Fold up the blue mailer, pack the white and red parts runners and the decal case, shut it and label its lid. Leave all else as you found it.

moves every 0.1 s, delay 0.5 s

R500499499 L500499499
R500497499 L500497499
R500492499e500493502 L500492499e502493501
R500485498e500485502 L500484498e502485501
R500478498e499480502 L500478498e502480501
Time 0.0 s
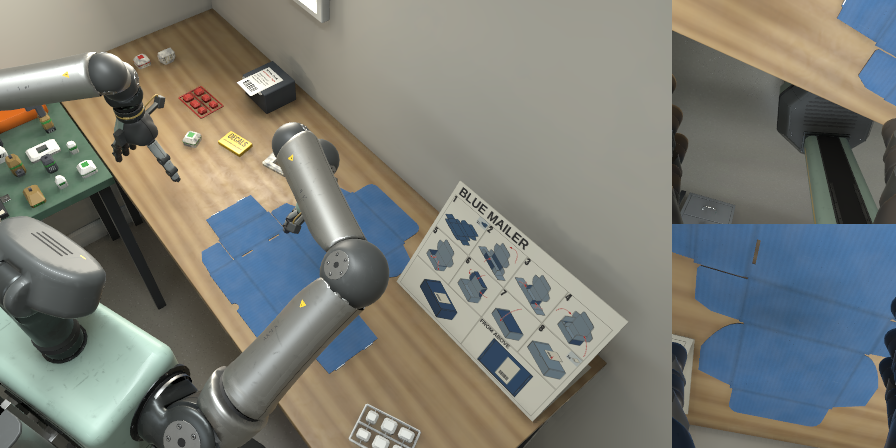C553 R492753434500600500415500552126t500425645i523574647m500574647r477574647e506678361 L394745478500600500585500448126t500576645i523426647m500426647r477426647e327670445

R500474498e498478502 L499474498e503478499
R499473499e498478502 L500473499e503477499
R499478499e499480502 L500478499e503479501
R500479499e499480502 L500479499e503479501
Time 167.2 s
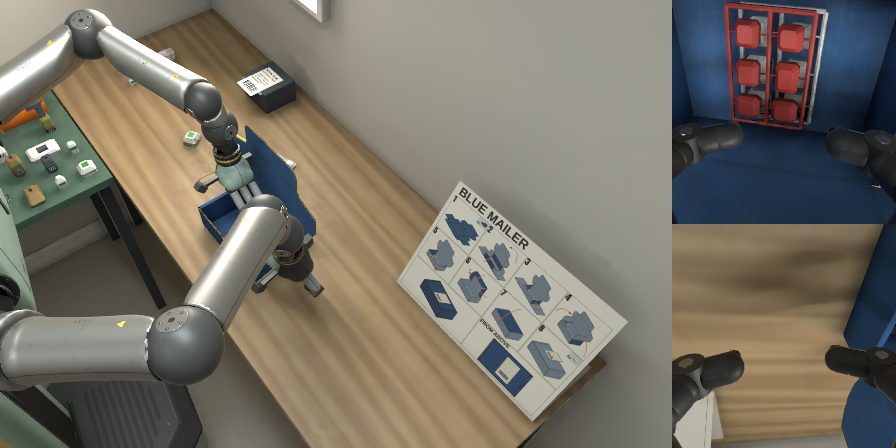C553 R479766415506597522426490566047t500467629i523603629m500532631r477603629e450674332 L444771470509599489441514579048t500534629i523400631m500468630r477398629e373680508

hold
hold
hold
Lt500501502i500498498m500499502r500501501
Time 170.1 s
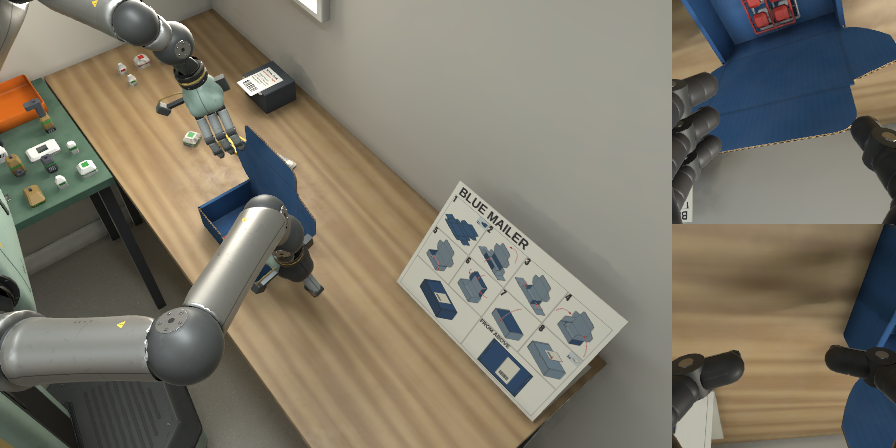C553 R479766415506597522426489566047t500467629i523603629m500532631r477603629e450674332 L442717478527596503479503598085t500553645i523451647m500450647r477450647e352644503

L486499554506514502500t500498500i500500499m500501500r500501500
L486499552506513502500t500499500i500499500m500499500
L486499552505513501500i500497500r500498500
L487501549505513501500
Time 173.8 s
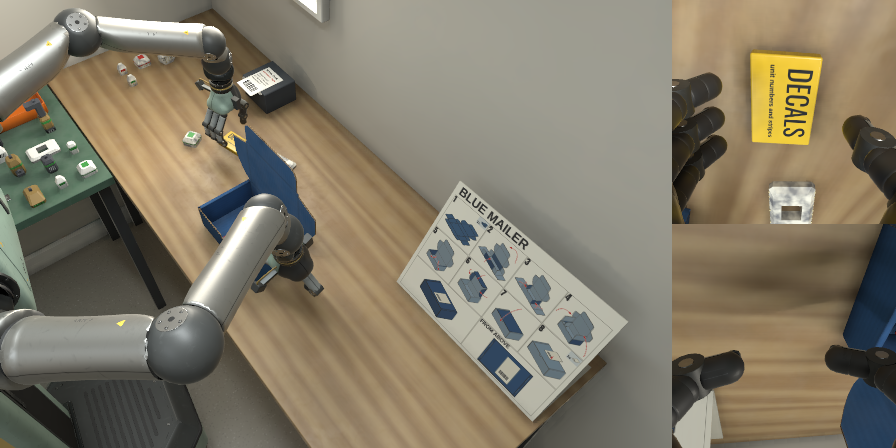C553 R479766415506597522426490566047t500467629i523603629m500532631r477603629e450674332 L427786548500600499563501578077t500549645i523453647m500453647r477453647e362688519

L499502499
hold
Lt500496500i500504500m500503500r500503500
Lt500493500i500507500m500507500r500507500
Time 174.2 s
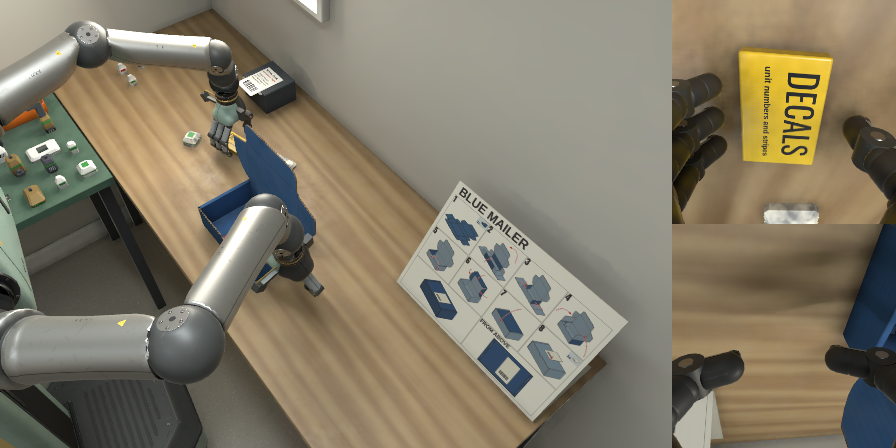C553 R479766415506597522426490566047t500467629i523603629m500532631r477603629e450674332 L429795547500600499562501578077t500549645i523453647m500453647r477453647e365694518

Lt500490500i500511500m500510500r500510500
Lt500489500i500512500m500512500r500512500
Lt500489500i500512500m500512500r500512500
Lt500489500i500512500m500512500r500512500
Lt500488500i500510500m500510500r500505500
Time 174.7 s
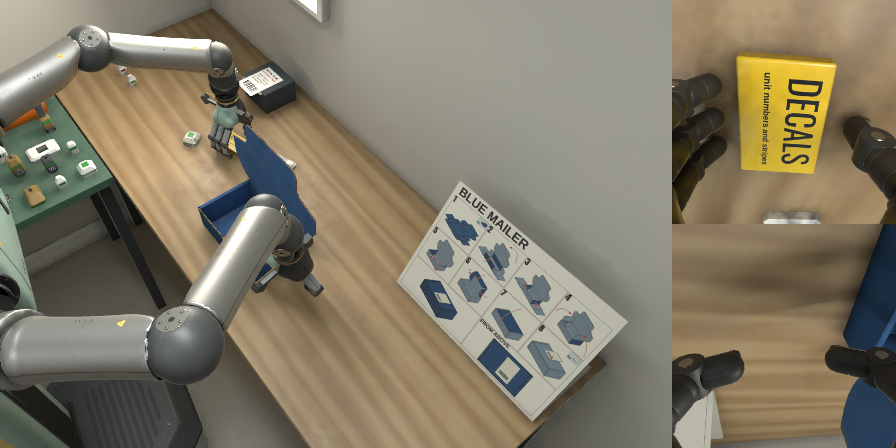C553 R479766415506597522426490566047t500467629i523603629m500532631r477603629e450674332 L428796547500600499562501578077t500548645i523453646m500453647r477454647e365696517

Lt500500499i500499500m500501500r500499500
Lt500493498i500502499m500502499r500503499
Lt500487497i500505499m500505499r500507499
Lt500481496i500508499m500508499r500510498
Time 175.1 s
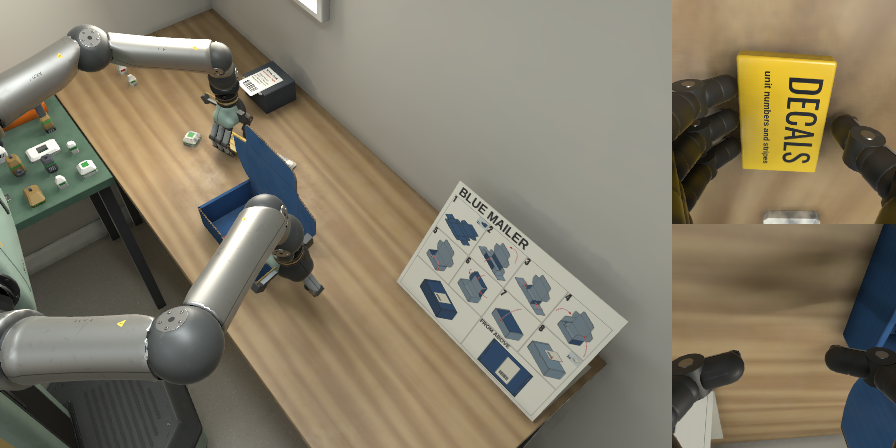C553 R479766415506597522426490566047t500467629i523603629m500532631r477603629e450674332 L429796547500600500562500578057t500539645i523465646m500464647r477465647e365696518

hold
L498496499i500509498m500509498r500510498
L498488499
L499477499
L498470499
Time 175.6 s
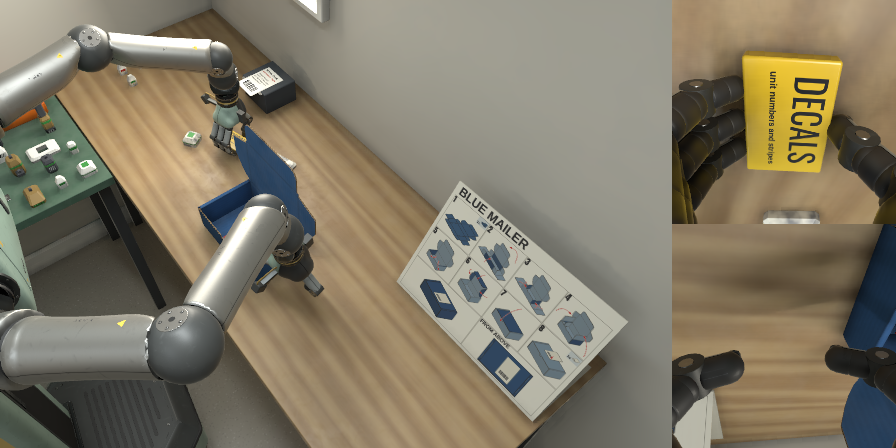C553 R479766415506597522426490566047t500467629i523603629m500532631r477603629e450674332 L429796547500600499562501578050t500537645i523468646m500468646r477469647e365696517

L498463499
L498456499
L499462499
L499482499
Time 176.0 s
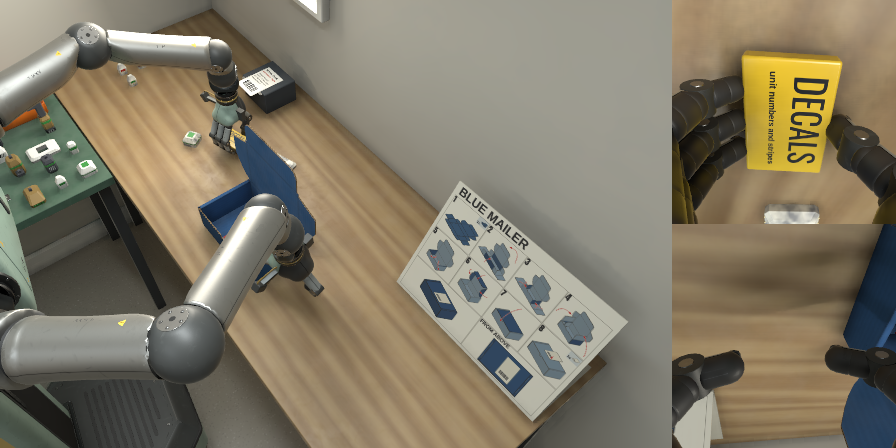C553 R479766415506597522426490566047t500467629i523603629m500532631r477603629e450674332 L429793547500600500562500578049t500536645i523468646m500469646r477469647e364695518

L499496499
hold
hold
hold
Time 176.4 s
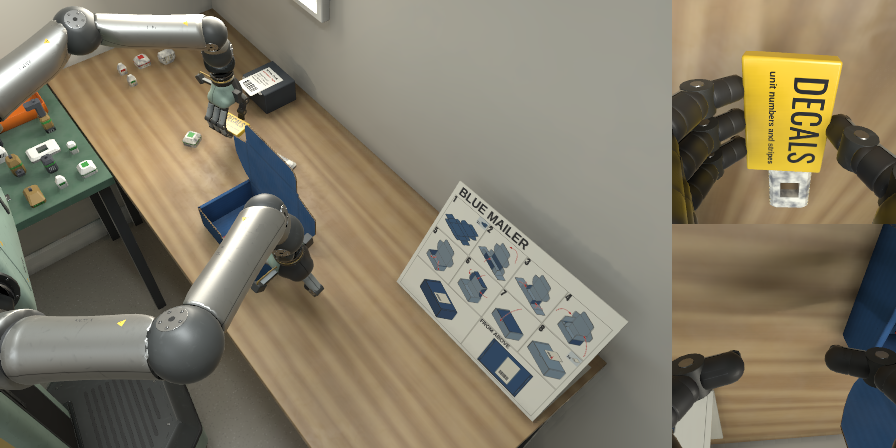C553 R479766415506597522426490566047t500467629i523603629m500532631r477603629e450674332 L428776547500600500562500578049t500536645i523468646m500469646r477469647e362686519

hold
L498498499
hold
hold
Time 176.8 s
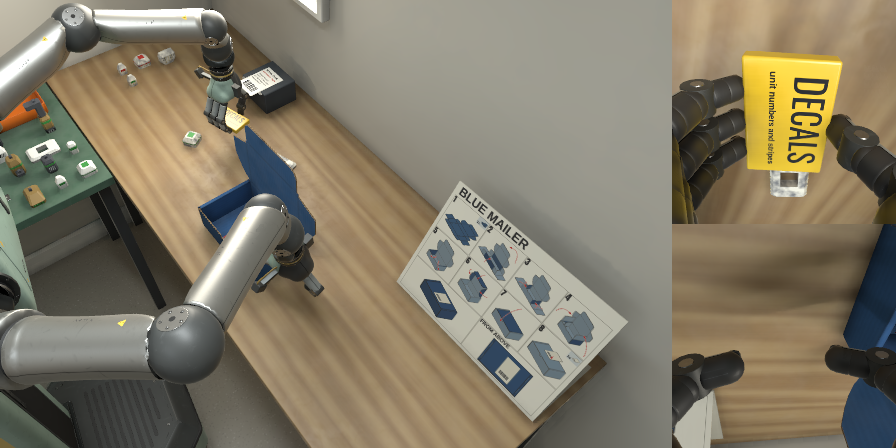C553 R479766415506597522426490566047t500467629i523603629m500532631r477603629e450674332 L428774547500600499562501578049t500536645i523468646m500469646r477469647e362684518

hold
R499499486500505500500 L498476498501497497500
R499499474500511500500 L497453498502493494500
R498498469500512500500 L497442498503492493500e477469504
R499499472500511500500 L497443498503492493500e482467499
R500500483 L498444499502492494500e485469496
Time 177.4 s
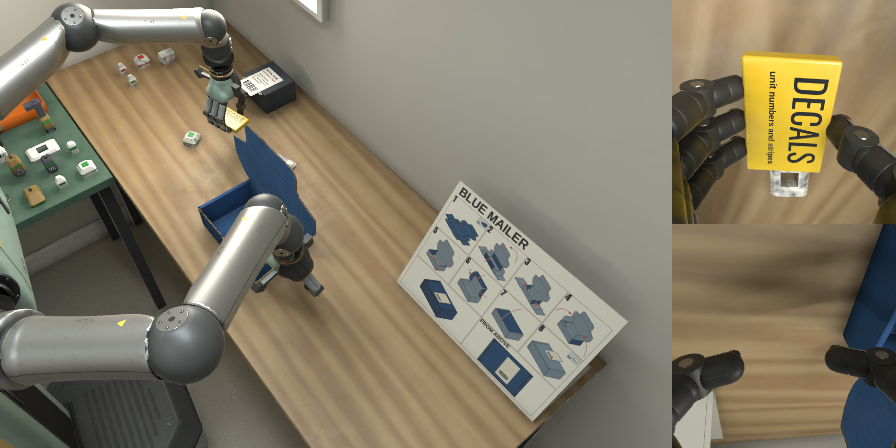C553 R479766415506597522426490566047t500467629i523603629m500532631r477603629e450674332 L428774547500600499562501578049t500536645i523468646m500469646r477469647e362684518

R500500495500502500500 L498447500502492494500e487470494
L499446501502492494500e487472492
L498446499502492494500e488474491
L497454495502492494500e489477491
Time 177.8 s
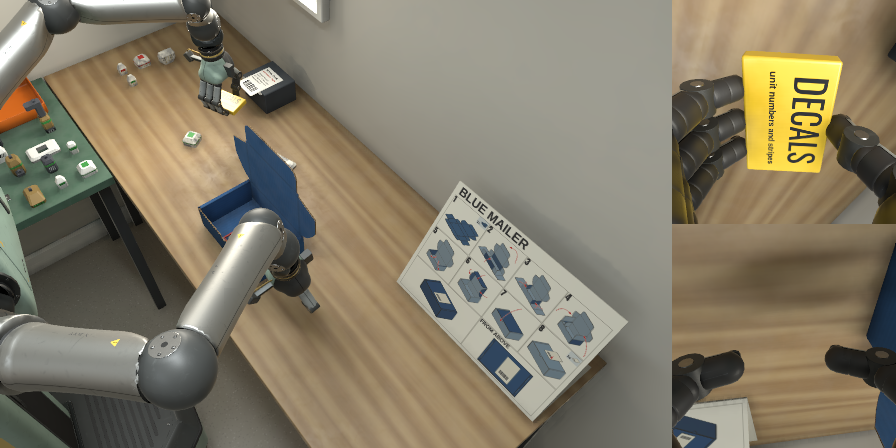C553 R479766405509597521436490576047t500467629i523603629m500532631r477603629e448675324 L428755547509600503554493584049t500536645i523468646m500469646r477469647e353675521

L496463490501491495500e490481492
L495476483499489497500e491485493
L496485474498487497500e492488495
L496493461497484498500e492489495
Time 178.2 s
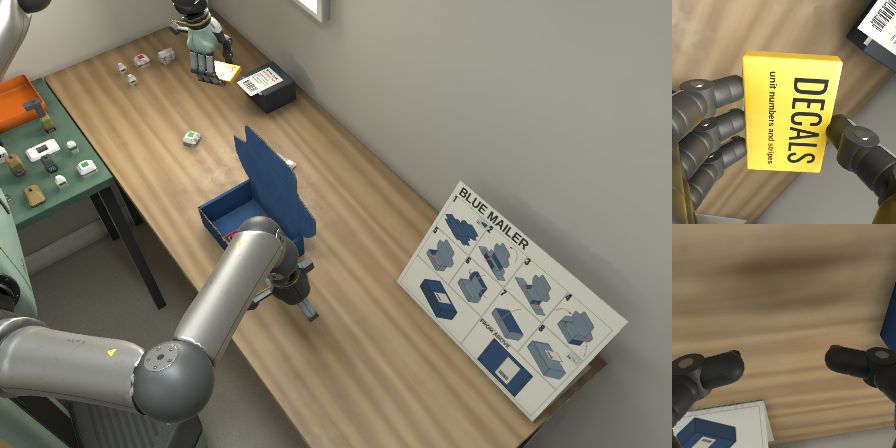C553 R479766403510597521439489579047t500467629i523603629m500532631r477603629e448675320 L428731547518598508542485589049t500536645i523468646m500469646r477469647e345661520

L497498451496483498500e496490494
L504499447496486498500e504492493
L510499446497489499500e513489487
L514499447497492500500e518486482
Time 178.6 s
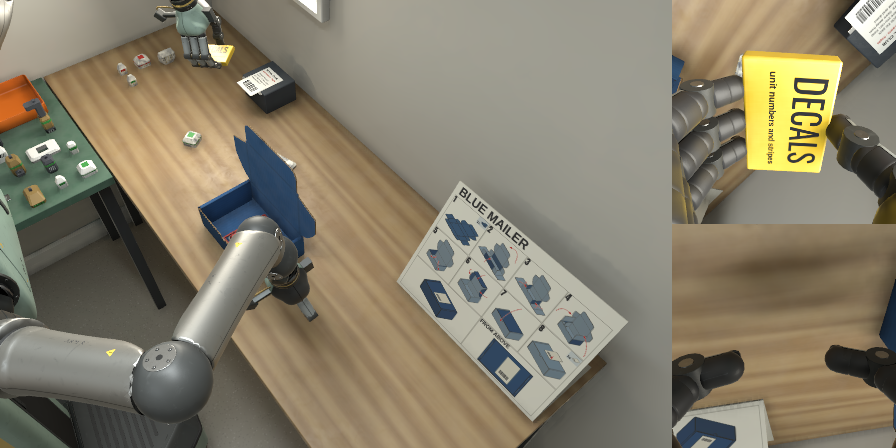C553 R479766403510597521439489579047t500467629i523603629m500532631r477603629e447675320 L427718541523597511527483595049t500536645i523468646m500469646r477469647e339652517

L515499446498493499500e521489481
L514500447498494499500e523494483
L513500447498494499500e525496482
L514499447498494499500e525492477
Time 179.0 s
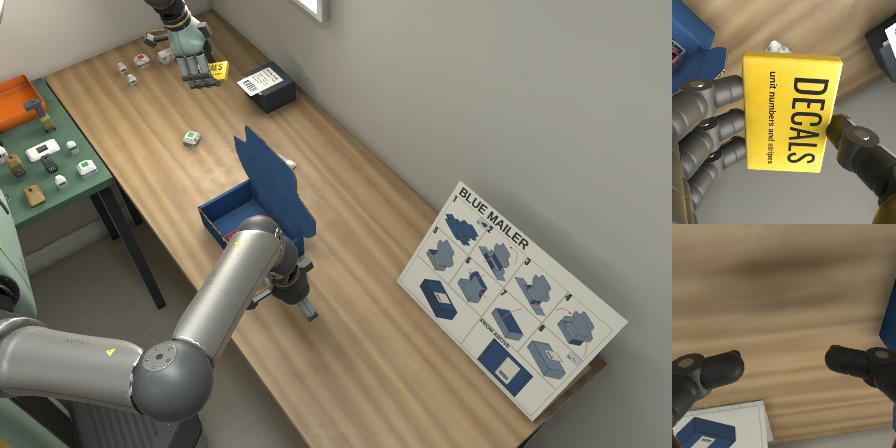C553 R479766403510597521439489579047t500467629i523603629m500532631r477603629e448675321 L427717521523596512505487599049t500536645i523468646m500469646r477469647e336648515

L514499446498493499500e525489471
L514499448498493499500e525492471
L514499448498494499500e527497472
L514501450498494500500e528500473
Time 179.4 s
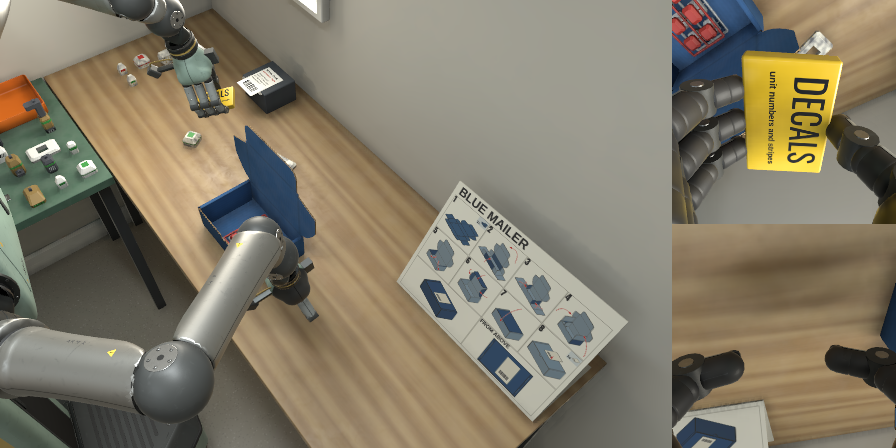C553 R479766402510597521439489579047t500467629i523603629m500532631r477603629e448675321 L434717498523597512494489599049t500536645i523468646m500469646r477469647e344643507

L513504452497494500500e527502473
L510511463497494501500
L506519474497494502500
L503531485496494503500
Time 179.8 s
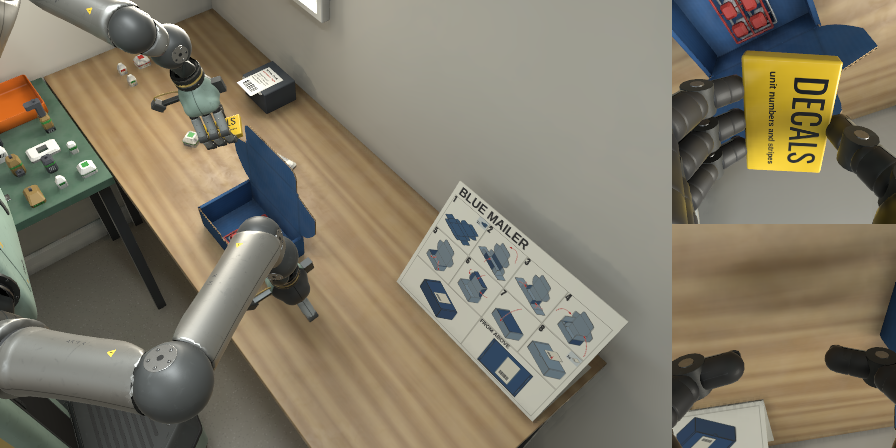C553 R479766402510597521439489579047t500467629i523603629m500532631r477603629e448675321 L440716474523597512484491598049t500536645i523468646m500469646r477469647e354638495

L502543493496493505500
L501550498495493506500
L500553500495493506500e522531505
L499553501495493506500e520530503
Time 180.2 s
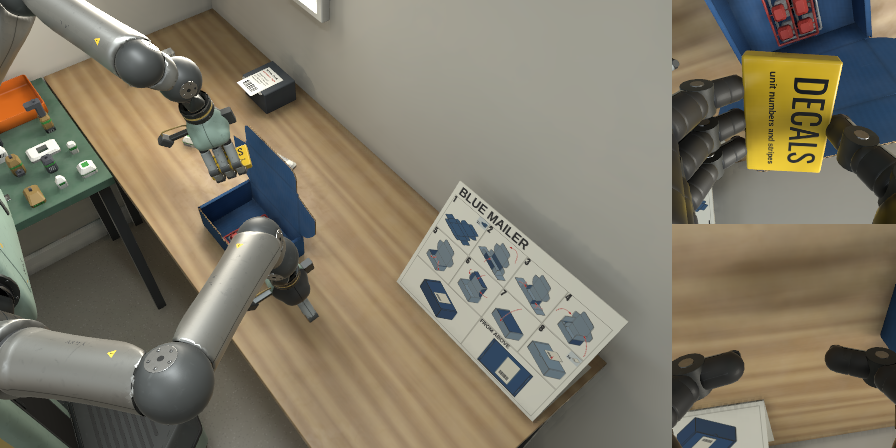C553 R479766402510597521439489579047t500467629i523603629m500532631r477603629e448675321 L446720455520597511474494596049t500536645i523468646m500469646r477469647e365639484

L499552500495493506500
L499547500495493506500
L499537501496495505500e515532503
L498522501498497502500
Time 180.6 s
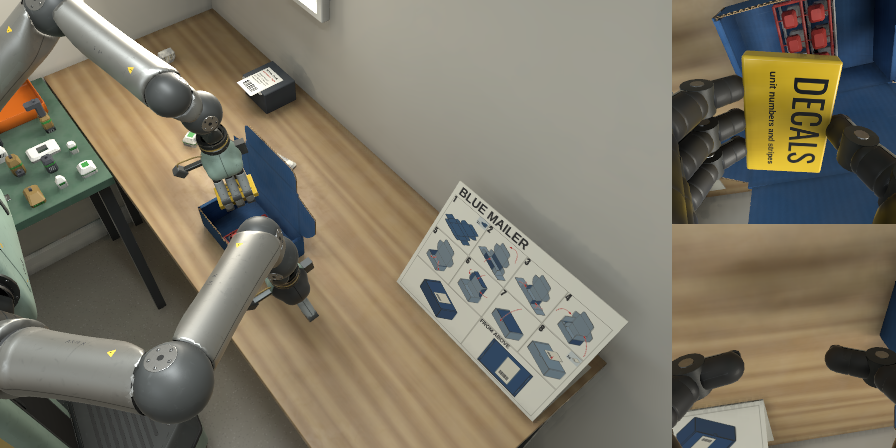C553 R479766402510597521439489579047t500467629i523603629m500532631r477603629e448675321 L447740452511599506465498593049t500536645i523468646m500469646r477469647e374649483

L498507500
hold
hold
hold
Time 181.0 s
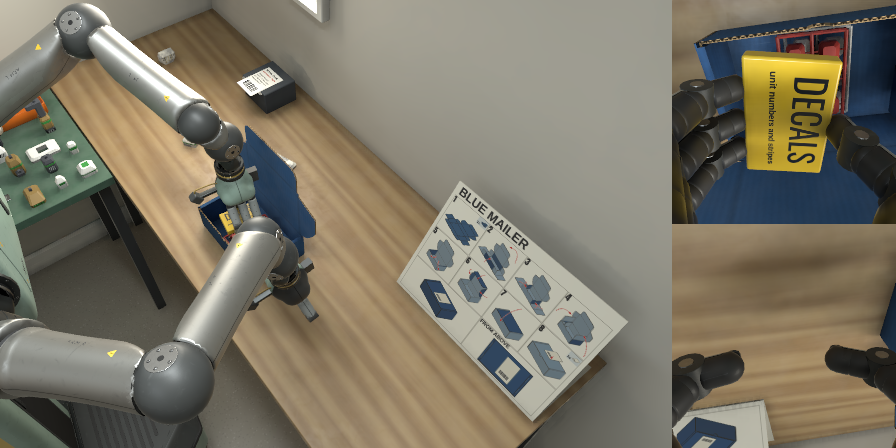C553 R479766402510597521439489579047t500467629i523603629m500532631r477603629e448675320 L447761452501600500455500589049t500536645i523468646m500469646r477469647e382662485

hold
R499499502 L499499502
L499499503
L499499502
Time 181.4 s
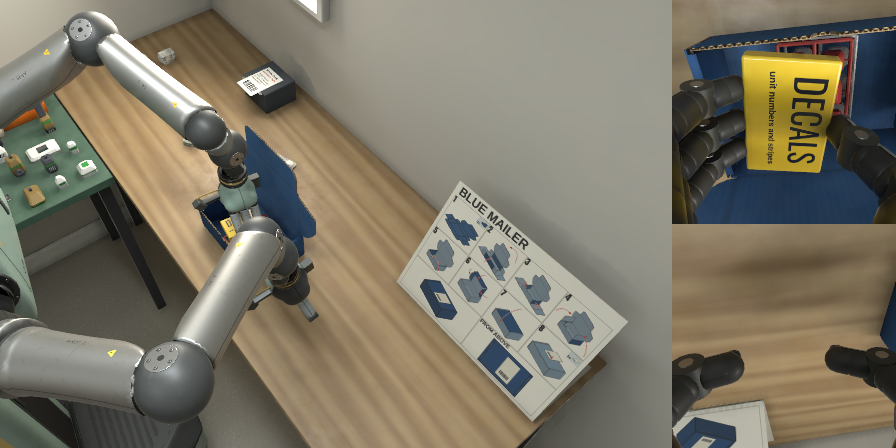C553 R479766402510597521439489579047t500467629i523603629m500532631r477603629e448675320 L447765452500600500454501589049t500536645i523468646m500469646r477469647e384667486

hold
hold
B499497504
B498490518
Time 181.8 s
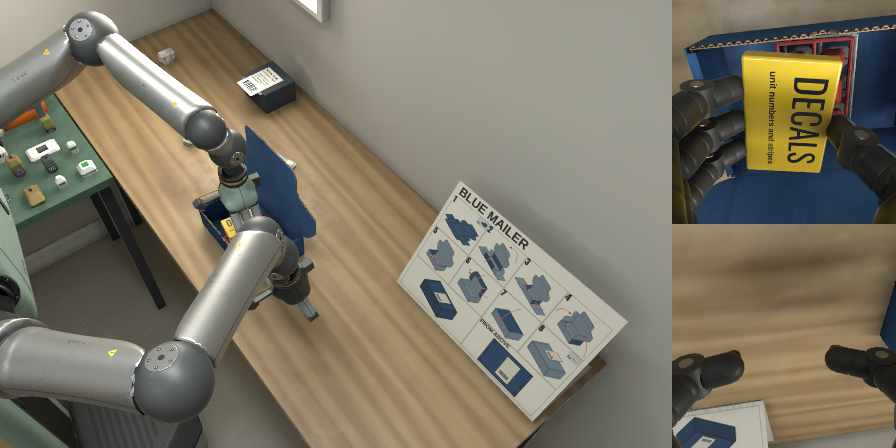C553 R479766403510597521439489579047t500467629i523603629m500532631r477603629e448675321 L447765452500600500454501589049t500536645i523468646m500469646r477469647e384667486

B496479535
B494471547
B494469550
B495475540
B497485525
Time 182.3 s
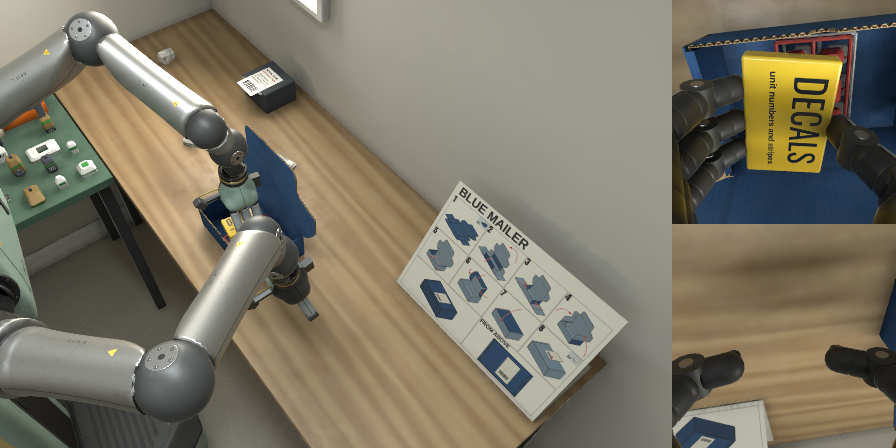C553 R479766403510597521439489578047t500467629i523603629m500532631r477603629e448675321 L447765453500600499453501588049t500536645i523468646m500469646r477469647e384667486

hold
hold
hold
hold
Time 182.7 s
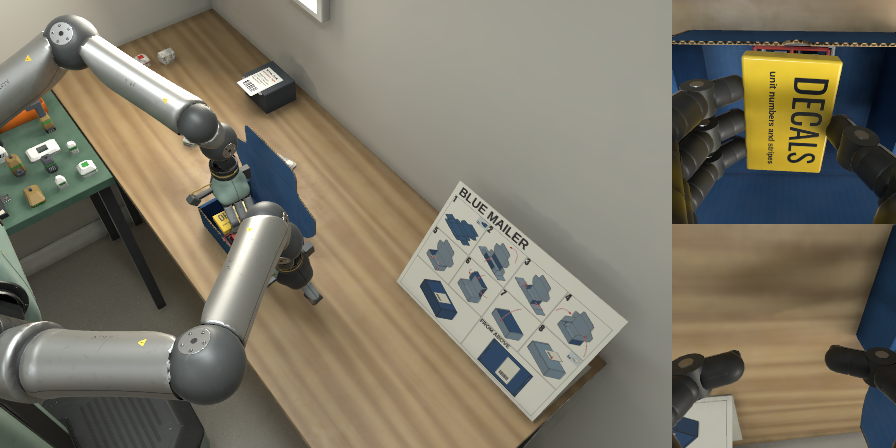C553 R480766412507597522429489570047t500467629i523603629m500532631r477603629e459675327 L441765457501600500443501582049t500536645i523468646m500469646r477469647e375667482

hold
hold
hold
hold
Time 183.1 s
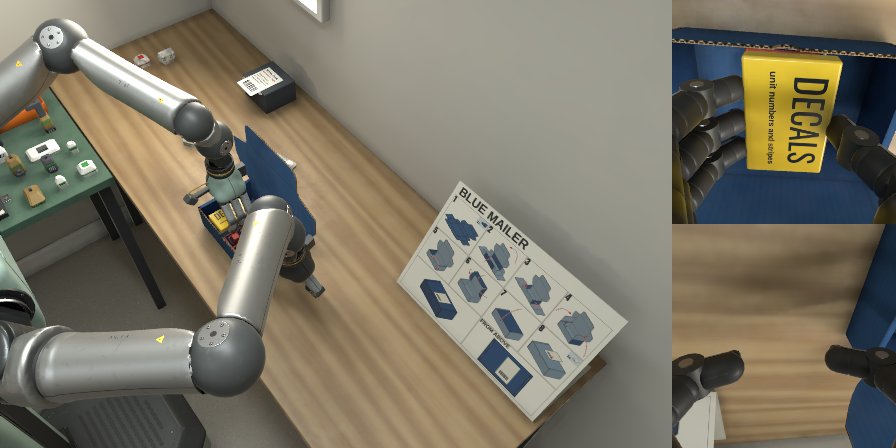C553 R480766415506597522426489567047t500467629i523603629m500532631r477603629e463675329 L439765459501600499439501579049t500536645i523468646m500469646r477469647e371667481

hold
hold
Rt500498502i500499501m500501502r500499501
Rt500491510i500492506m500510509r500492506
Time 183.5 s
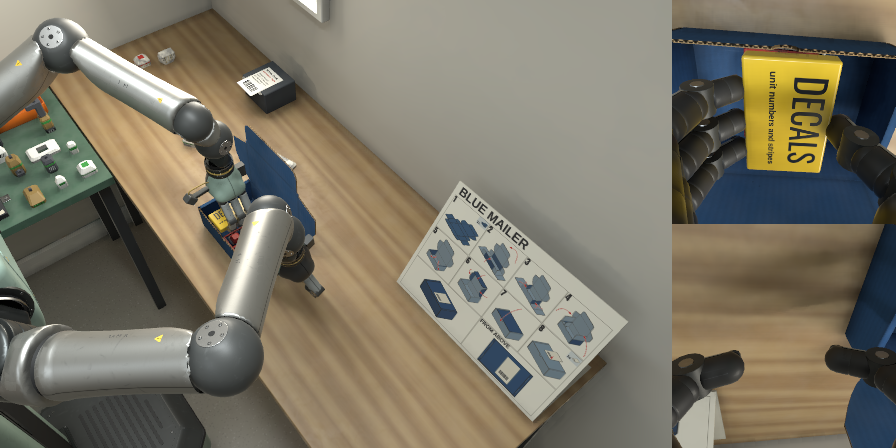C553 R480766415506597522427489567047t500467629i523603629m500532631r477603629e462675329 L440765458501600500439501579049t500536645i523468646m500469646r477469647e372667480

Rt500478516i500484511m500526516r500482513
Rt500465515i500476515m500532515r500475516
Rt500467508i500478512m500527508r500478512
hold
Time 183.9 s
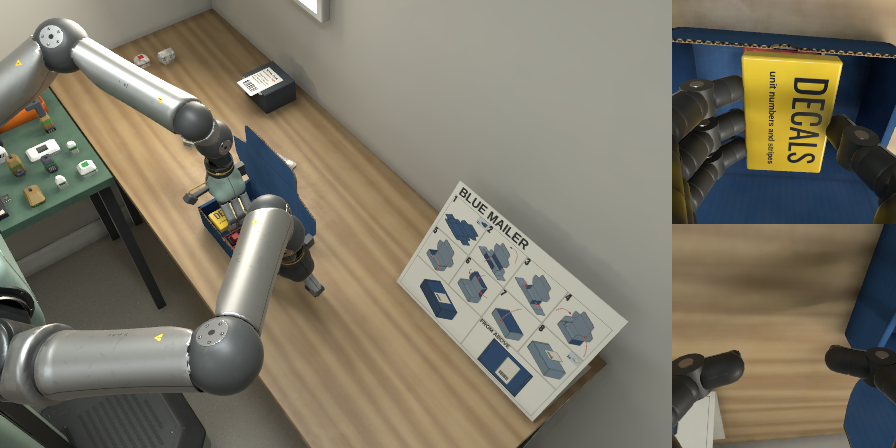C553 R480766415506597522427489567047t500467629i523603629m500532631r477603629e463675329 L439765459501600500439501579049t500536645i523468646m500469646r477469647e372667480

Rt500488498m500510499
Rm500506499r500498501
Ri500499500
R497495501501504505500t500503500i500496500m500496500r500495501 L505507506
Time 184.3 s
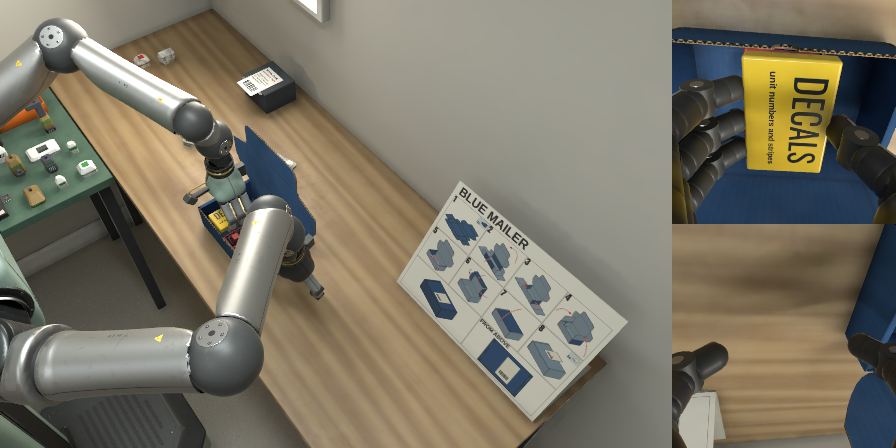C553 R480766415506597522427489567089t500448644i523589639m500555646r477588640e463675329 L439765459501600500439501579049t500536645i523468646m500469646r477469647e372667480

R495487503503512514500t500505500i500495500m500492500r500494500 L518520516
R495482504505518521500t500509500i500493500m500489500r500492500 L521530518
R495481503505520524500t500510500i500492500m500489500r500491500 L514534512
R493481503505520524500t500510500i500490500m500489500r500490500 L504534504
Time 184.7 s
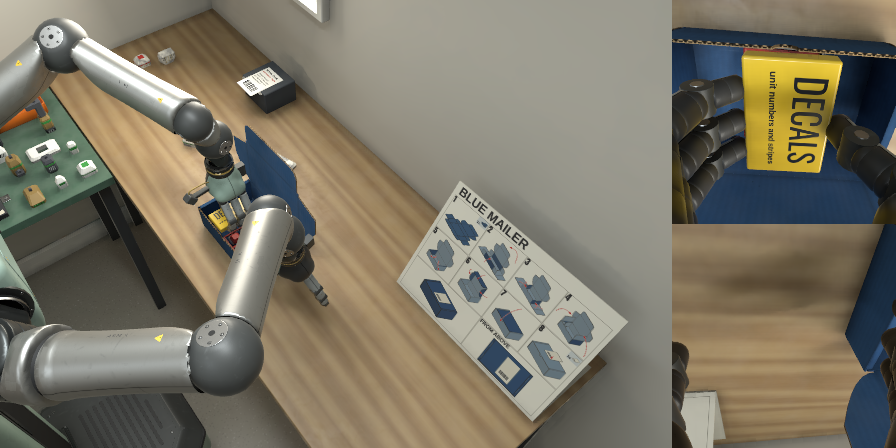C553 R480766415506597522427489567126t500426645i523574647m500573647r477574646e463675329 L439765459501600500439501579049t500536645i523468646m500469646r477469647e372667480

R491480503505520523500t500508500i500489500m500489500r500489500 L499533501
R492480503505519523500t500507500i500489500m500489500r500489500 L498526501
R493482503505519523500t500506500i500489500m500489500r500489500 L499517500
R495483505505519524500t500506500i500489500m500489500r500489500 L499510500t500491499i500504499m500505499r500505499
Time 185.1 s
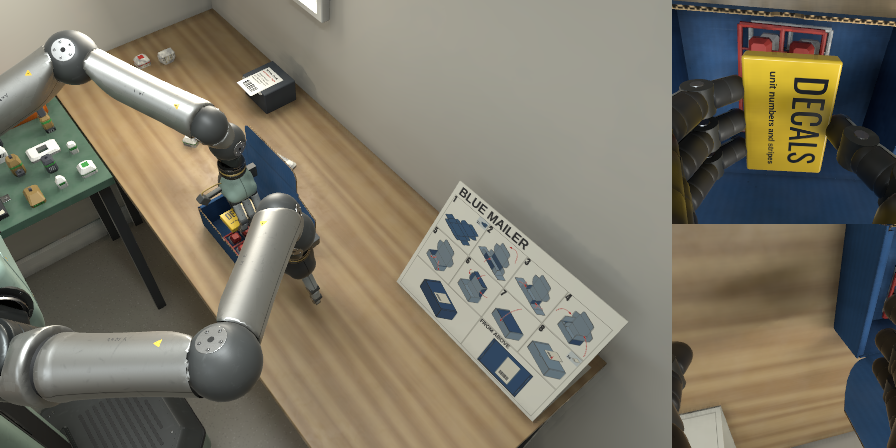C553 R478761416492596527441474577119t500430645i523568647m500566647r477568647e463676327 L446773464500600499439500579049t500536645i523468646m500469646r477469647e376674478

R497484508504518524500t500507500i500489500m500489500r500489500 Lt500499500i500501500m500501500r500501500
R502485512502516525500t500508500i500489500m500489500r500489500 Lt500501500i500499500m500499500r500499500
R507487517501514526500t500509500i500489500m500489500r500488500e504510514 Lr500499500
R511489521500513527500t500510500i500488500m500488500r500488500e506512522 Lt500501500i500499500m500498500r500498500
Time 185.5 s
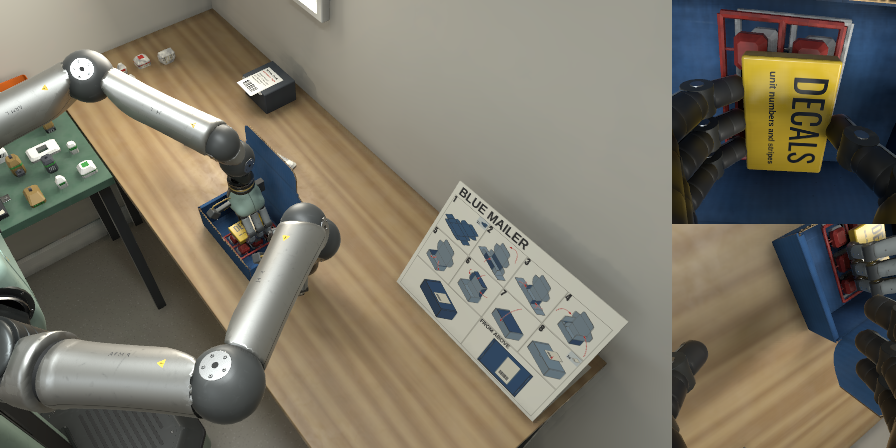C553 R475753418469587540479453586095t500440645i523556647m500553647r477556647e463681321 L447787465500600500439500579049t500536645i523468646m500469646r477469647e379683477

R513489522499512528500t500510500i500488500m500488500r500488500 Li500498500m500498501
R514490523499511529500t500510500i500488500m500494500r500489500 Lt500504500i500495500m500493501r500495500
R515490524500511529500t500509500i500495500m500495500r500495500 L498501500t500509500i500491500m500487501r500490500
R514491524500511528500t500510499i500495499r500495499 Lm500485501
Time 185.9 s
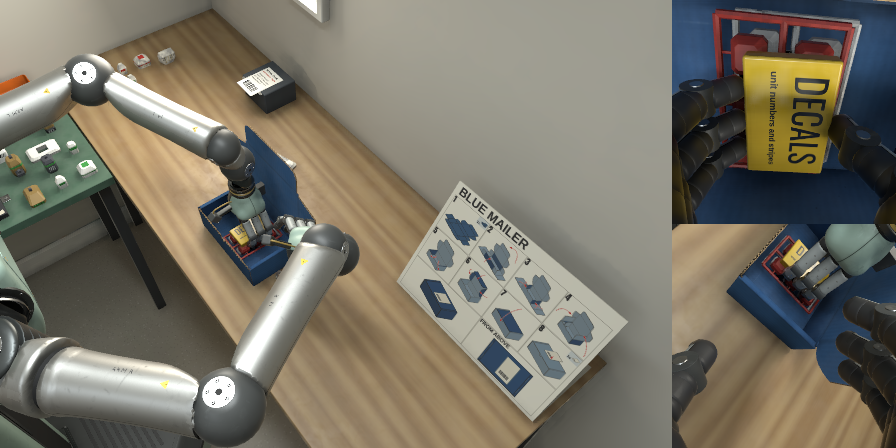C553 R474746421453569555521448583076t500447646i523543647m500540647r477543647e463688318 L447789465501600500439501579051t500538645i523468646m500469646r477469647e380685477

R514490523499511528500t500511500i500497500r500498500 Lt500505500i500494500m500487500
R513490522499511527500t500512500r500498500 Lt500501500m500494500
R511491522499510526500t500504499i500496500m500497499r500497500 Lt500499500m500499500
R508493516499508520500i500499500m500499500r500499500 Lm500504500r500499500
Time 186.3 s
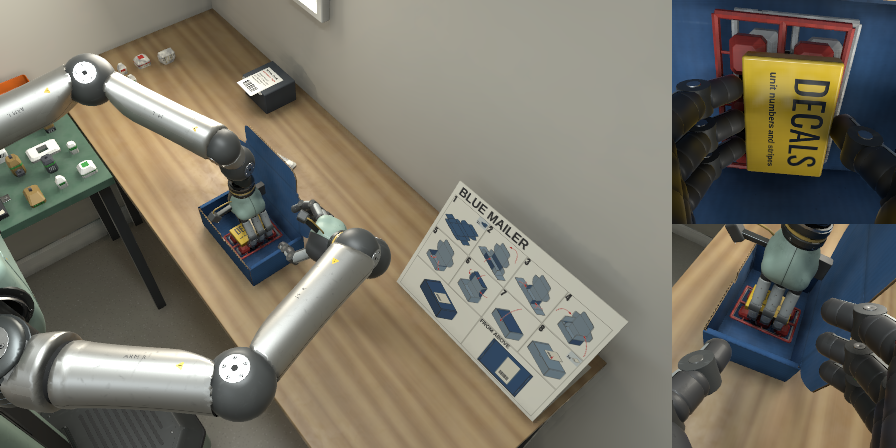C553 R480741431439547564554466577053t500457646i523530647m500528647r477530647e466694329 L447789465501600499439501579054t500539645i523466646m500467646r477467647e379685477

R503496508500504509500t500502500
Rt500506499i500499499m500498499r500498499 Lt500499500m500504500
Rt500512498i500496499m500495499r500495499
Rt500501500i500501500m500501500r500501500
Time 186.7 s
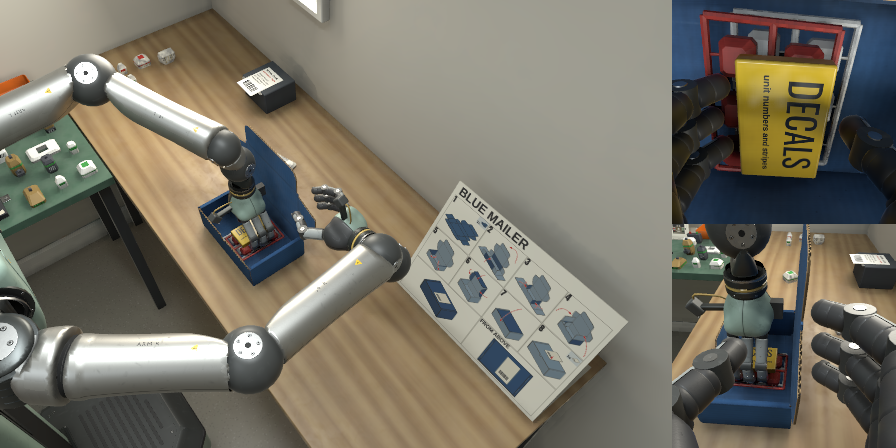C553 R487736441436520574575494566040t500468645i523526647m500526647r477526647e466704341 L447790465500600500439501579076t500546645i523458646m500452647r477458647e380685477

R497499500500500500500t500499500
Rt500497501 L498496500
L498477500e500486496
L498458501t500499500m500501500e496473496
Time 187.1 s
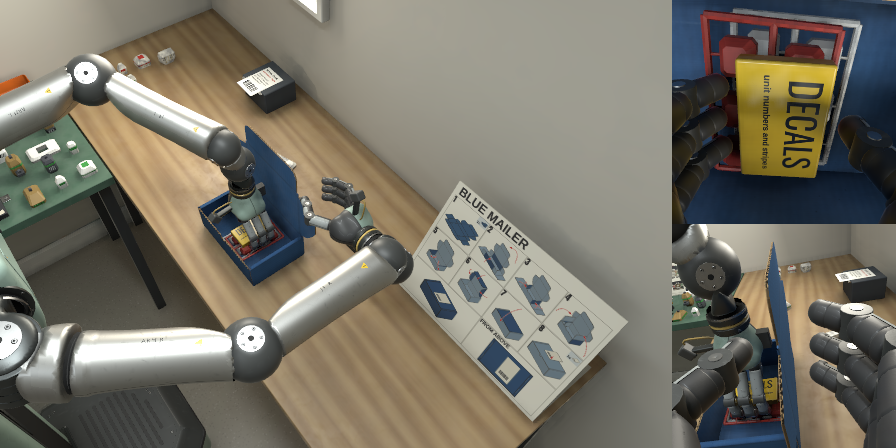C553 R490734446438509578579509561036t500471645i523524647m500525647r477524647e465708346 L447790465500600500439500579072t500546645i523457646m500455647r477457647e380685477

L496452502500501499500
L493458504499503498500i500502500m500502500r500502500
L487468510498507496500t500498500i500501500m500501500r500501500
L479479518496511493500t500494500i500504500m500503500r500504500
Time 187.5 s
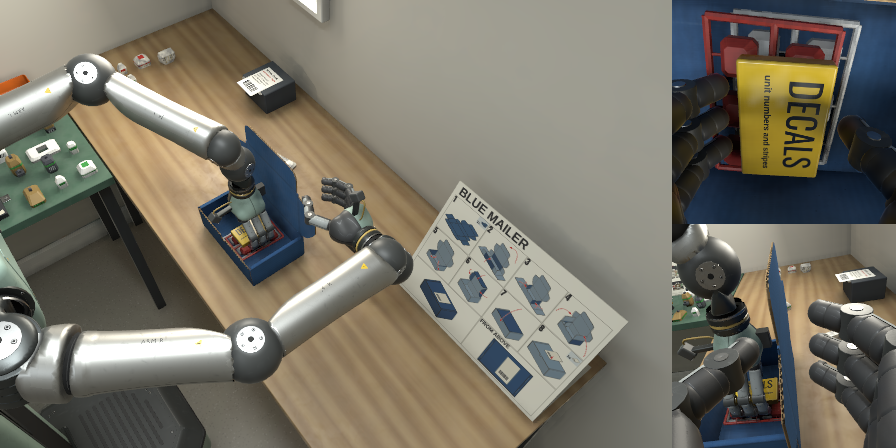C553 R490734446438509578579509561033t500474644i523524646m500525647r477524646e465709346 L447789465500600500439500579071t500545645i523457646m500456647r477457647e379685477

L470485528494517489500t500497500r500503500
L463488534492522485500t500495500i500505500m500505500r500505500
L460489536491524484500t500495500i500505500m500505500r500505500e428500547
L459489536492525483500t500494500i500506500m500506500r500506500e427504538
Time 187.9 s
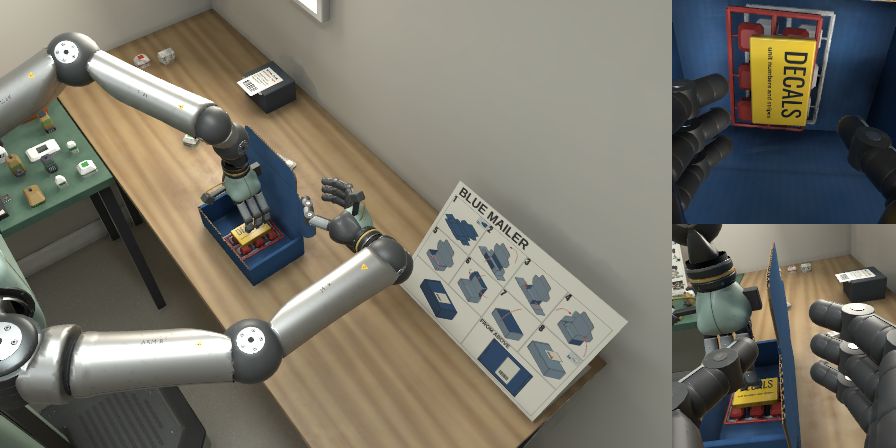C553 R490734445438509578579509561034t500474645i523525647m500525647r477525646e465709346 L446771466502600500441502581070t500545645i523458646m500457647r477457647e375672479

L461489535492525483500m500505500r500505500e432510529
L463491535492524484500t500494500i500506500m500506500r500506500
L470493535492523483500t500495500m500505500r500505500e450524517
L479494534492522480500t500495500i500505500m500505500r500505500
